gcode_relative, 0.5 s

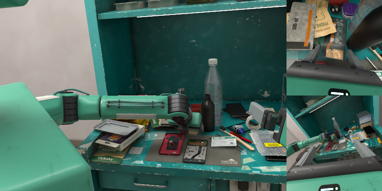R 515 -76 309, 52 85 -13, 81 -53 -24, 110. L 728 470 16, 56 43 -71, 61 -79 0, 77. Camera 96 -348 516, 45 83 -32, 86 -50 -9

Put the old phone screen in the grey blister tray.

T1 G91 G1 X-0.3 Y-0.2 Z0.1
T2 G91 G1 X0.1 Y0.0 Z-0.5 A-0.3 B-0.2 C0.0 S62.9
